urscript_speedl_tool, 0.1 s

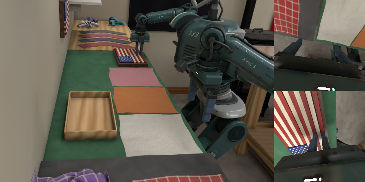R 50 494 1596, 1 100 0, 98 -1 20, 16. L 209 362 685, 0 100 0, -16 0 99, 110. Base. Camera 535, 3 43 90, 100 -8 0

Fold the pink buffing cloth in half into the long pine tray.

speedl(in_tool([-0.001, 0.001, -0.045, 0.00, 0.00, 0.00]), a=5) # right
rq_move(219) # right
speedl(in_tool([0.078, 0.056, 0.010, 0.00, 0.00, 0.27]), a=5) # left
rq_move(7) # left
set_base([0.000, 0.000, 0.00])
